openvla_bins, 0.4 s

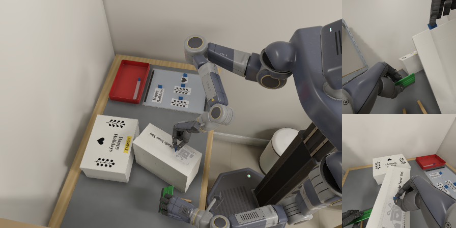R 24 125 1095, -28 85 44, -72 -49 48, 0, tips 15 41 124, 17 53 125, 6 44 69, -10 41 61, -21 40 55. L -14 334 1114, -49 4 87, 76 50 41, 1, tips 16 -39 124, 21 -54 125, 5 -55 125, -12 -53 120, -27 -50 108. Base. Camera 1209, 1 -55 -84

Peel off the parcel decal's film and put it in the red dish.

130 120 114 135 120 135 0 128 128 128 128 128 128 128 128 128 128 128 128 128 128 128 128 128 128 128 128 128 0 128 128 128 128 128 128 128 128 128 128 128 128 128 128 128 128 128 128
